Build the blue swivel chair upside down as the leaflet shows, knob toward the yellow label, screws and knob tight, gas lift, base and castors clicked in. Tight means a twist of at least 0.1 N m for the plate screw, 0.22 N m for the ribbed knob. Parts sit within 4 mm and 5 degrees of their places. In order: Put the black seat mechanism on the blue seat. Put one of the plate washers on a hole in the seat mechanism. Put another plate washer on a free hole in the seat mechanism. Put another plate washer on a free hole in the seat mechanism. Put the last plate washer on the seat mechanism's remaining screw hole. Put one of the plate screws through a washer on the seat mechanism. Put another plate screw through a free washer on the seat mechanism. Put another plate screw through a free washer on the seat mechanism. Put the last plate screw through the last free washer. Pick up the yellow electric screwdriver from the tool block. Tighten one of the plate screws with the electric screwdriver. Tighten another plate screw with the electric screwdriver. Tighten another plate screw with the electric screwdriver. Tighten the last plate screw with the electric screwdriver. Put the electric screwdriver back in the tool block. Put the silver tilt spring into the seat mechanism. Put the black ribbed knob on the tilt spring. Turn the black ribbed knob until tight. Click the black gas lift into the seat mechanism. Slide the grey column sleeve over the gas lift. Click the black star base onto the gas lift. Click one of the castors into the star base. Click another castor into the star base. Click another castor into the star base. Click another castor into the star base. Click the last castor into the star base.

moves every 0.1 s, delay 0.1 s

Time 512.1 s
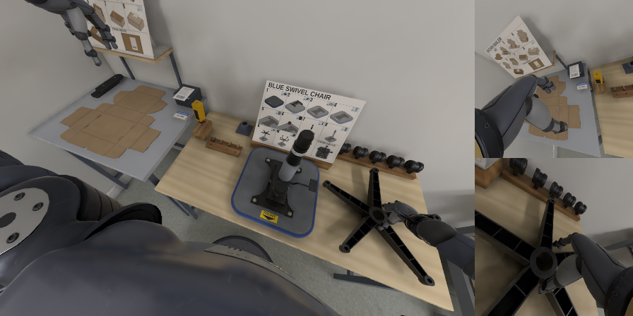C557 R651669288500600500563500578094t515491624i523599626m506602626r490540566l479539560e634574202 L411550365500600500508500400077t515500624i524407626m506407625r490460566l479461559e375547287 E521557

R499517501
R498512500i502504499
R499508500i502504498
Ri502504498
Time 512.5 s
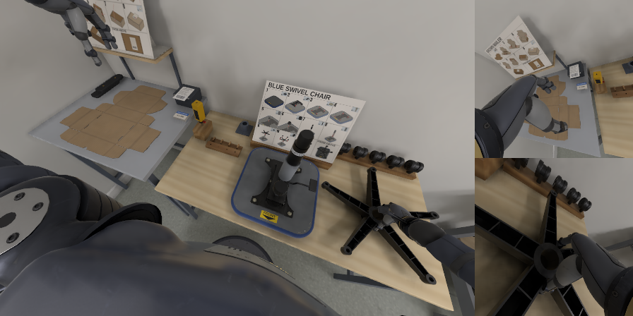C557 R651675288500600500563500578095t515491624i523601626m506602626r490540566l479539560e633578204 L411550365500600500508500400077t515500624i524407626m506407625r490460566l479461559e374547287 E521557

hold
R499501500t501500500i502503498
Ri502503498
Rt501506501i501500499m500496500
Rt501507501i500498500
Ri500498500m500496500
Rt500504500i500499499m500495500
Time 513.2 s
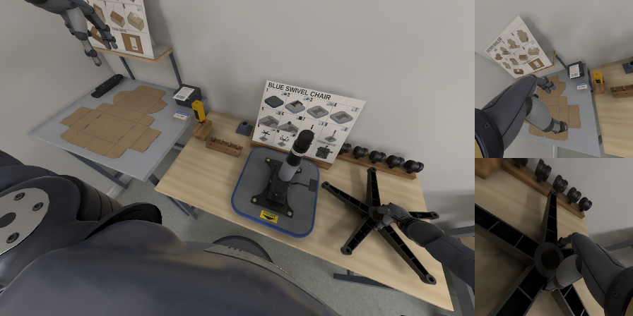C557 R651675288500600500563500578089t515495625i523600626m506599625r490540566l479539560e633579204 L411550365500600500508500400077t515500624i524407626m506407625r490460566l479461559e375547287 E521557

Rt500504500i501501499
Rt500504500i501502499m500495500
Rt500505500i501507498m500495500
Rt500499500
